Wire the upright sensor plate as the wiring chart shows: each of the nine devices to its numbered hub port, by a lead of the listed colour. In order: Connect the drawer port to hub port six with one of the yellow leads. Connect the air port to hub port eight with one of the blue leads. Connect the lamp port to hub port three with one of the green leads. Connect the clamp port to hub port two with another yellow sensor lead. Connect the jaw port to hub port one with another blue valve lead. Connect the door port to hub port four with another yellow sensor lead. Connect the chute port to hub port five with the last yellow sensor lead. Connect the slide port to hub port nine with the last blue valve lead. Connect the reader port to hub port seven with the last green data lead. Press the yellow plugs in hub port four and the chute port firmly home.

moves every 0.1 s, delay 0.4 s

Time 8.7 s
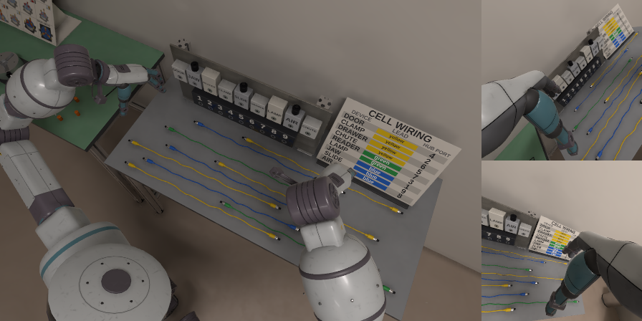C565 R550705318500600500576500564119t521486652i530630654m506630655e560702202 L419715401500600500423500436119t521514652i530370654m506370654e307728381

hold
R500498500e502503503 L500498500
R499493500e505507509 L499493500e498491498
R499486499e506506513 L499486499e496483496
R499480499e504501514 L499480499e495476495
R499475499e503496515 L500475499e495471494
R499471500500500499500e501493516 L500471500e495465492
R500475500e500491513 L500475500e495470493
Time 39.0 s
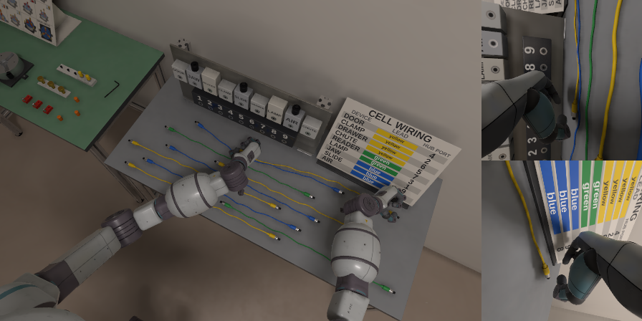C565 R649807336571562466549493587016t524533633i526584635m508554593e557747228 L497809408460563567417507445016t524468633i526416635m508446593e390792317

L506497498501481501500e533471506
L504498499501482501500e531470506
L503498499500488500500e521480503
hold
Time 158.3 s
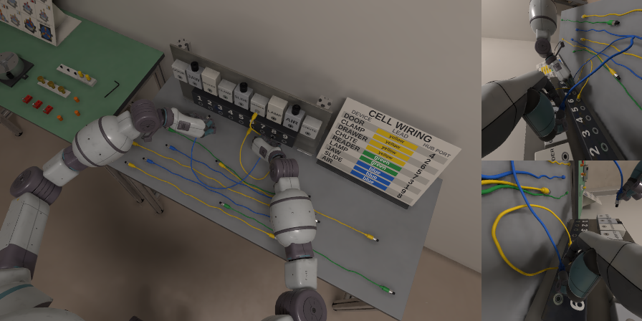C565 R528799409537561570412500547001t523543633i527572636m509556579e539762249 L465763411539563568413500550001t524456633i527427636m509444579e327758343

hold
Rt501509496i501492496
Rt502510496i502491495
Rt502511495i502489495
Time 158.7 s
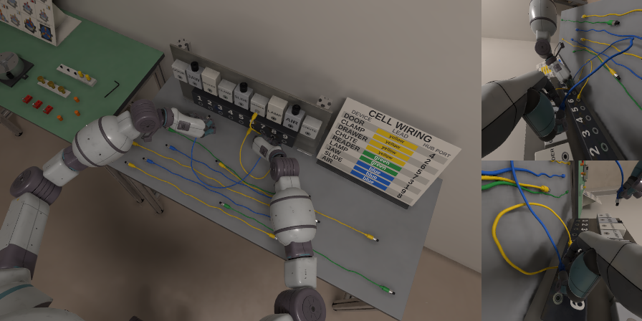C565 R529799410537561570412500547001t524543633i527572636m509556579e539762250 L465763411539563568413500550001t524456633i527427636m509444579e327758343

R501501501t502514493i502487493
R502501502t503517492i503484491
R502501503
R502501503
R502501503
R502501503
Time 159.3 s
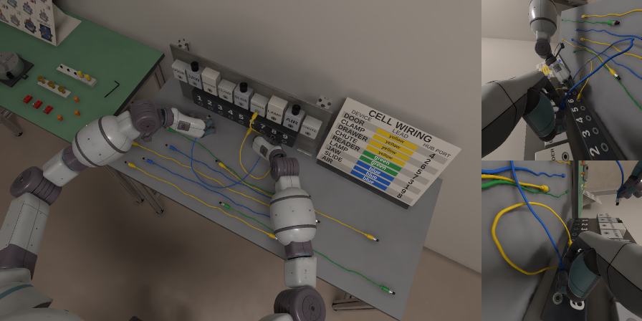C565 R529799410537561570412500547001t524543633i527572636m509556579e539762250 L465763411539562568413500550001t524456633i527427636m509444579e327758343

R502502503
R502502503
R502502504
R503502505
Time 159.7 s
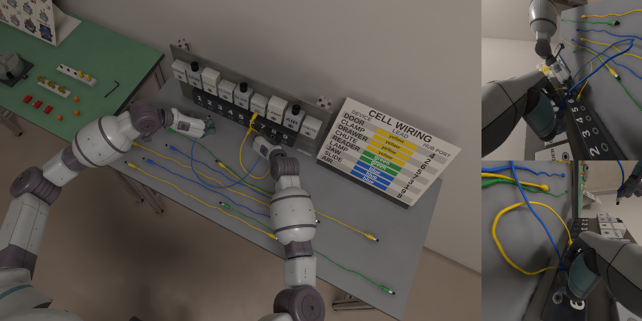C565 R529799411537561570412500547001t524543633i527572636m509556579e538762251 L465763411539562568413500550001t524456633i527427636m509444579e327758343

R504502506
R504502507
R505502509
R505502509
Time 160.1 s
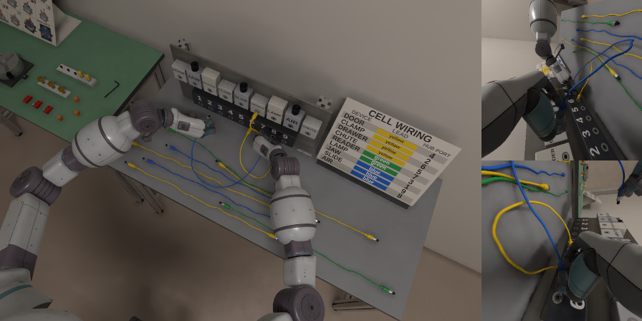C565 R529799411537561570412500547001t524543633i527572635m509556579e538762251 L465762411539562568413500550001t524456633i527427636m509444579e327758343

R505502509
hold
R505502507
hold
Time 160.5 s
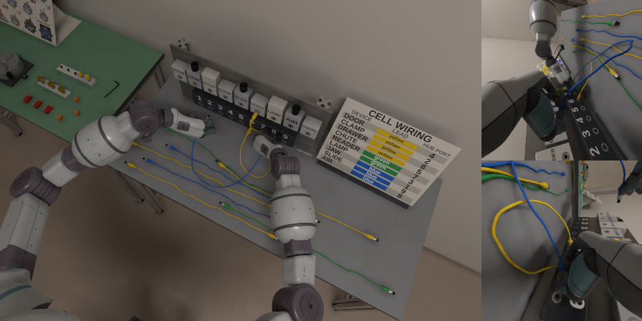C565 R530799412537561570412500547001t525543633i527572635m509556579e537761252 L465762411539562568413500550001t524456633i527427636m509444579e327758343

hold
R501502502
R499501498
R498501497
hold
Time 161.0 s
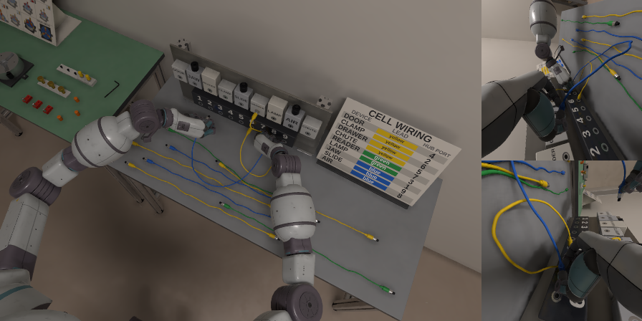C565 R530799413537561570412500547001t525543633i527572635m509556579e537761253 L465762411539562568413500550001t524456633i527427636m509444579e327758343

hold
hold
hold
hold
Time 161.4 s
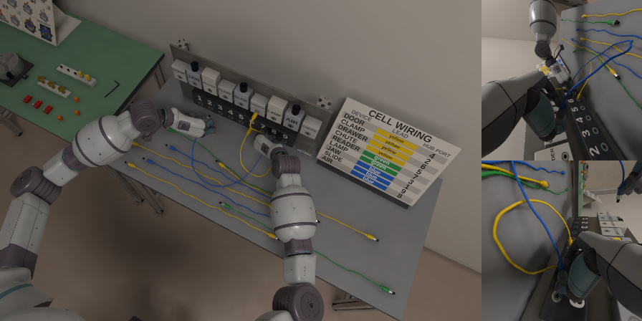C565 R530799412538561570412500547001t524543633i527572636m509556579e538761252 L465763412539563568413500550001t524456633i527427636m509444579e327758343

R500500500t502516492i503484491m500500501 L500500500
R499499499t502510495i502491494m500499505 L502500500
R496494492t500501498i500500498m500500507 L508500497
R491488483t500496500i499505499m500498510 L514500494
R485482472t500495500m499500508 L521499490
R483480466i499505501m499500507 L525498487
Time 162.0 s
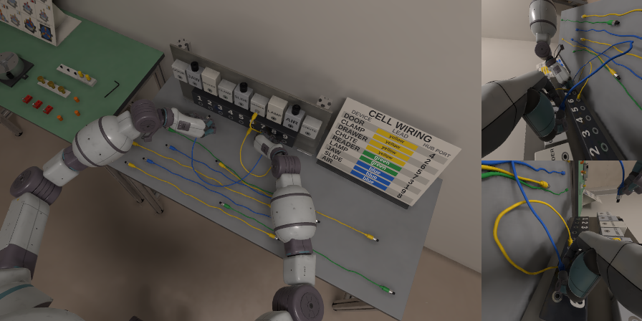C565 R530799412537561570412500547001t524543633i527572636m509556579e538761252 L465763411539563568413500550001t524456633i527427636m509444579e327758343

R480481462t500498500m500500503e520499468 L530499485
R479483459500501501500m500500502e518500467 L533501485e524502505
R480485457500502501500i500499500 L535501485
R483485456501502501500 L535498484
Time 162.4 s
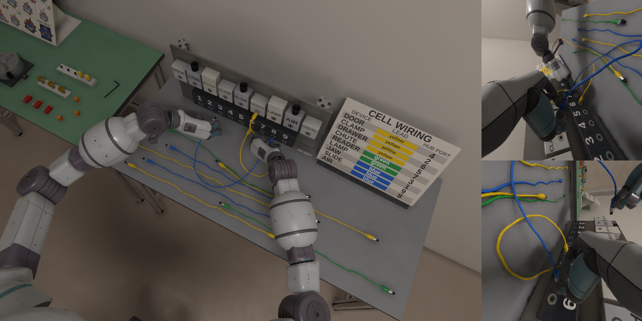C565 R525792402538561570412500548007t524539633i526577635m508555591e544761243 L473763408539563568413500550001t524456633i527427636m509444579e333759344

R492487454500503501500 L535500483t500495498
R503488453500503501500 L535500484
R518490457500503502500 L535500484
R529494461500503502500 L535500484
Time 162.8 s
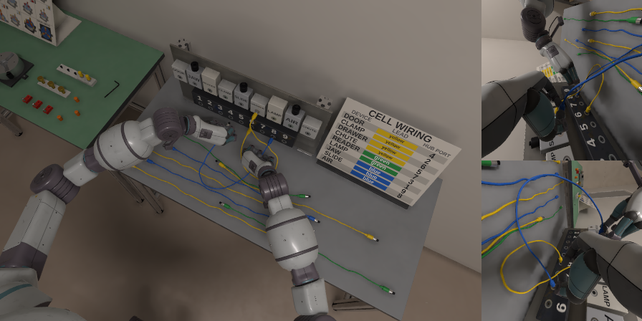C565 R517787387539561569413500549007t524539633i526578635m508555593e549762232 L485763403539563568413500550001t524456633i527427636m509444579e341759345

R537496466501504501500 L535500484
R540497470501504501500 L535500484
R543498472500503501500 L535500485
R543498473500503501500 L536500488
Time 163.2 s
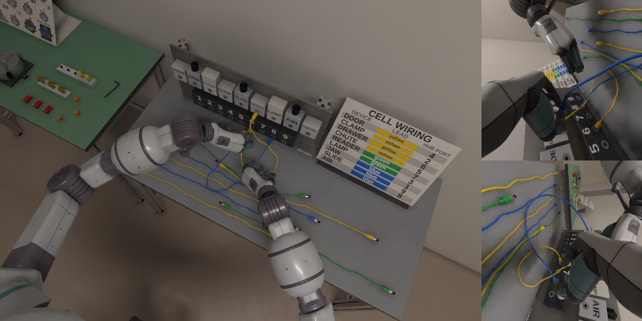C565 R522782366541561568416497554007t524539633i526577635m508555593e556761211 L502763395539563568413500550001t524456633i527427636m509444579e357761346

R543499473500504501500 L537501493
R543499474500504501500 L537503497t500494497i502508496
R544498474501503501500 L535503504501500499500t500492497i502509495
R543498474501503501500 L532504510t501491496i502510494
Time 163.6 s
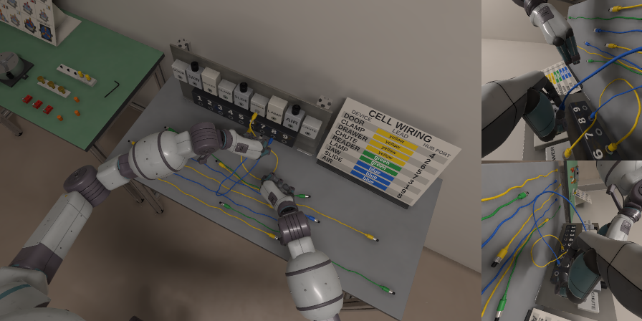C565 R538780355544561566418496557007t524539633i526577635m508555593e560756198 L515763390539563568413500550001t524456633i527427636m509444579e367761345

R540498475500503501500 L525504515t501490496i502511494
R536499478500503501500e504480476 L520504516t501488495i502513493
R530499481 L515503517t501487494i502514492
R526499484 L511504516
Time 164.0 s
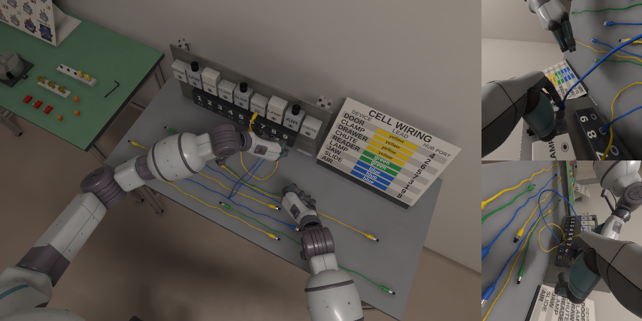C565 R556780344546561565421494561007t524539633i526577635m508555593e564748184 L530764390539562568413500550000t524456633i527427636m509444579e382760343

R520499488 L508503513i503514492
R514499491 L505502510t502489495i503513493
R508499495500501500500 L503500505t501493497i502509495m500500499
Lt501495498i501507496
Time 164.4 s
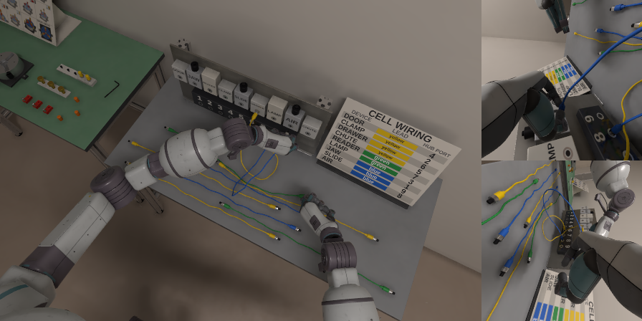C565 R570779335548561563423493564007t524539633i526577635m508555593e565740174 L539766396539562568413500550000t523456633i527427636m509444579e392756342

Lt500495498
hold
hold
hold
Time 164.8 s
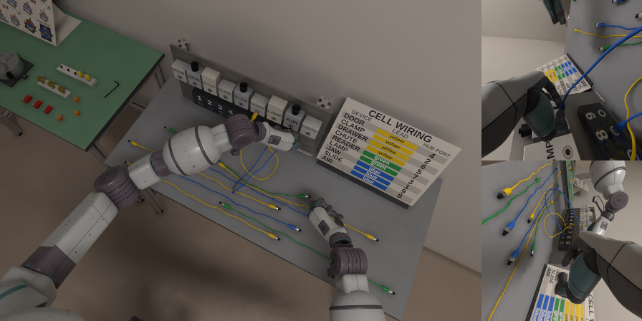C565 R575779331548561563424493565007t524539633i526577635m508555593e566738170 L541766400539562568413500550000t524456633i527427636m509444578e395755342

hold
L499499502
L499498504
L499498503
hold
L500500501
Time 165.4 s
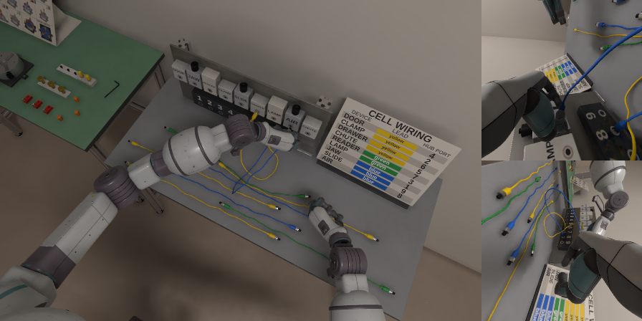C565 R575779331548561563424493565007t524539633i526577635m508555593e566738170 L541766400539562568413500550001t524456633i527427636m509444578e395755342

L501500502
L502500503
hold
L501500502
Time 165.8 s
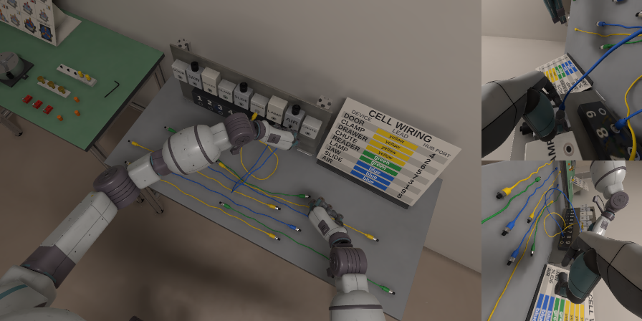C565 R575779331548561563424493565007t524539633i526577635m508555593e566738170 L540766401539562568413500550001t524456633i527427636m509444578e395754342

L501501502
hold
Lt501494497m500500501
Lt501492497i501508496
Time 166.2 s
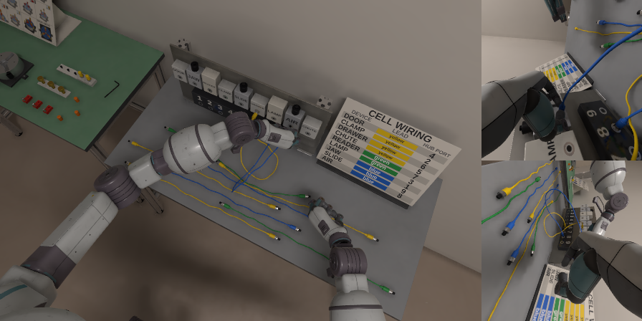C565 R575779331548561563424493565007t524539633i526577635m508555593e566738170 L541766402539562568413500550001t524457633i527427636m509444578e396754342

Lt501491496i502510495
Lt502488495i503512493
L501501502t502485493i503515491
L501502503t502489496i502511494m500500499
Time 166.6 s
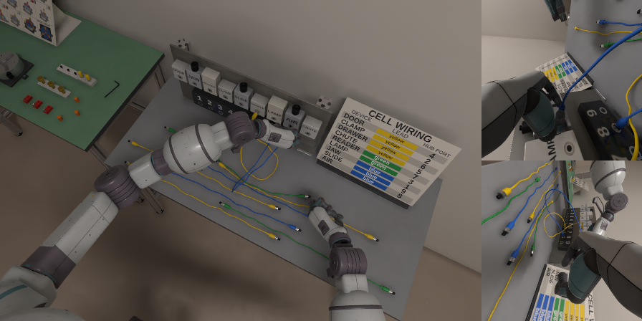C565 R575779331548561563424493565007t524539633i526577635m508555593e566738170 L541766402539562568413500550001t524457633i527427635m509444579e396754342

L501502503t501491496i501509495
L501502503t501490496i502511495
L502502503t501488495i502512494
Lt502486494i503514493
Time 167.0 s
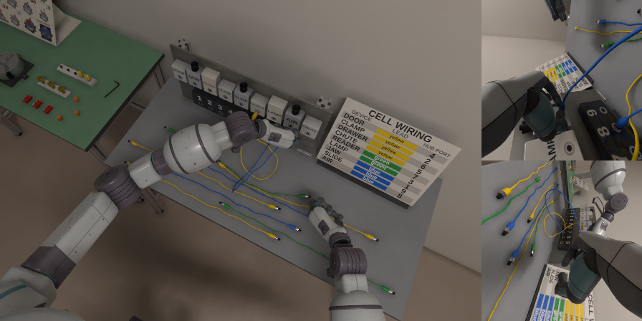C565 R575779331548561563424493565007t524539633i526577635m508555593e566738170 L541766402539562568413500550001t524457633i527427635m509444579e396754342

L501502503t502485493i503515491m500500501
L501502503t502484493i503516491
L502503503
L502503504
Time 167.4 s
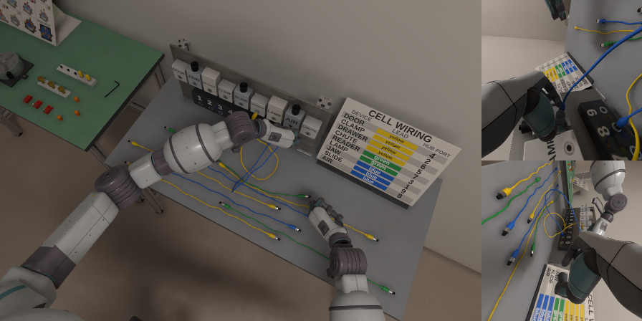C565 R575779331548561563424493565007t524539633i526577635m508555593e566738170 L541766403539562568413500550000t524456633i527427635m509444578e397754342

L502503504
L503503505
L504503507
L505503508
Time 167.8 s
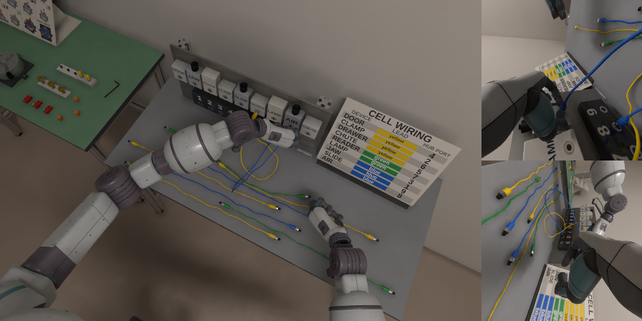C565 R575779331548561563424493565007t524539633i526577635m508555593e566738170 L541766403539562568413500550000t524456633i531428635m509444579e397753342

L505503509
L505503510
L505503509
hold
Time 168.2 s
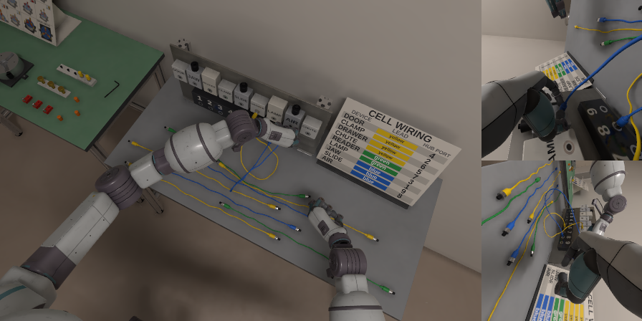C565 R575778331548561563424493565007t524539633i526577635m508555593e566738170 L542766404539562568413500550000t524456633i532429635m509444579e398753342

L504503508
hold
hold
hold
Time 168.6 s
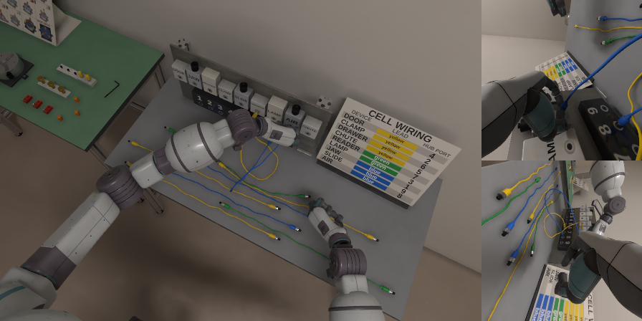C565 R575778331548561563424493565007t524539633i526577635m508555593e566738170 L542766404539562568413500550000t524457633i532429635m509444579e399752341

L504504508
L505504509
L505504510
hold
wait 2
